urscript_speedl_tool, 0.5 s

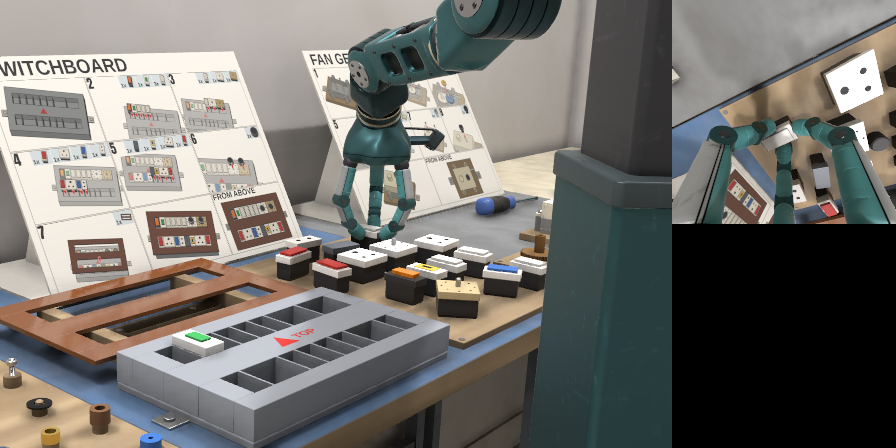R 65 305 1251, 0 100 0, -8 0 -100, 24, tips 0 -20 153, 17 10 152, -18 10 153. Base. Camera 340, 1 23 97, 100 -4 0

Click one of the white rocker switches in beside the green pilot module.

speedl(in_tool([0.001, 0.000, -0.018, 0.00, 0.00, 0.00]), a=5)
rq_move(242)
set_thumb([0.000, 0.007, -0.003])
set_index([-0.005, -0.003, -0.004])
set_middle([0.008, -0.005, -0.005])
set_base([0.000, 0.000, 0.000])
